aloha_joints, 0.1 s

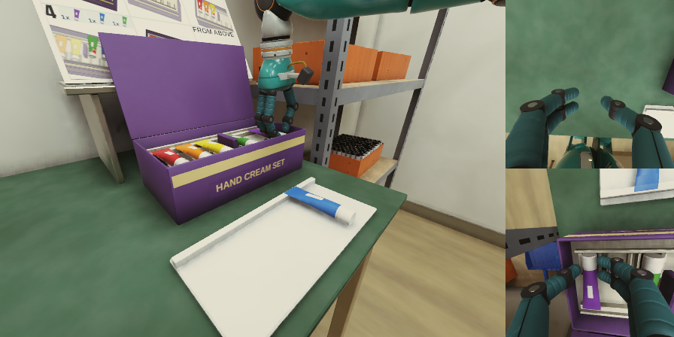R joints 84 52 -66 68 79 -92 -75, 591 -294 94, 5 -13 -99, -29 95 -14, 23, tips 0 -21 145, 12 18 147, -12 19 147. L joints 86 64 -63 112 -85 94 -4, 419 183 145, -1 0 -100, 32 -95 0, 31, tips 0 25 145, 12 -24 146, -12 -24 146. Torso joints 478. Base. Head -25 25. Camera 191 -39 215, 82 -38 -42, -42 -91 0
[1.492, 1.115, -1.099, 1.962, -1.477, 1.638, -0.070, 0.25, 0.000, 0.025, 0.145, 0.012, -0.024, 0.146, -0.012, -0.024, 0.146, 1.469, 0.913, -1.146, 1.181, 1.385, -1.610, -1.301, 0.18, 0.000, -0.021, 0.145, 0.012, 0.018, 0.147, -0.012, 0.019, 0.147, 0.478, 0.000, 0.000, 0.000, -0.438, 0.438]

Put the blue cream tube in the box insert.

[1.492, 1.115, -1.099, 1.962, -1.477, 1.638, -0.070, 0.25, 0.000, 0.025, 0.145, 0.012, -0.024, 0.146, -0.012, -0.024, 0.146, 1.473, 0.915, -1.144, 1.182, 1.386, -1.615, -1.301, 0.19, 0.000, -0.021, 0.145, 0.012, 0.019, 0.147, -0.012, 0.019, 0.147, 0.478, 0.000, 0.000, 0.000, -0.436, 0.438]
